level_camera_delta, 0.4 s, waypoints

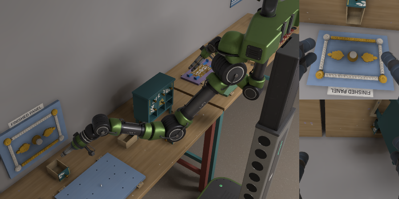R 270 1086 1796, -58 81 14, -36 -10 -93, 123, tips 0 -71 146, 12 70 146, -12 70 147. L -379 1093 1068, -50 77 41, -63 0 -77, 96, tips 0 57 145, 12 -56 147, -12 -56 147. Base. Camera 1375, -1 61 80, 100 2 0

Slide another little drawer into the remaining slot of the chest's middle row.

R500500501500500500500t500500500i500500501m500500500 L500500501500500500501t500500500i500500500m500500500 B511537500
